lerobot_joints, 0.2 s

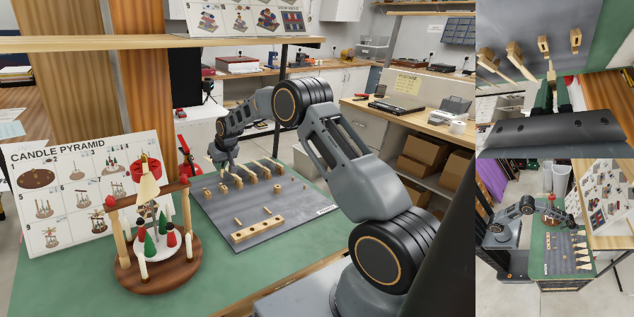R joints -3 50 74 0 33 -1, 695 33 134, 39 2 -92, -7 100 0, 11. Torso joints 586. Base. Camera -103 389 622, 78 -42 -47, -47 -88 2
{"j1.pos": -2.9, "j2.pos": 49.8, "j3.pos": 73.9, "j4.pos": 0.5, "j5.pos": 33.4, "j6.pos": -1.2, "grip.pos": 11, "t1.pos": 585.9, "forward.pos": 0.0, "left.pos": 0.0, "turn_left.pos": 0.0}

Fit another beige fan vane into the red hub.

{"j1.pos": -5.1, "j2.pos": 45.4, "j3.pos": 78.3, "j4.pos": 0.0, "j5.pos": 33.4, "j6.pos": -0.2, "grip.pos": 0, "t1.pos": 586.1, "forward.pos": 0.0, "left.pos": 0.0, "turn_left.pos": 0.0}
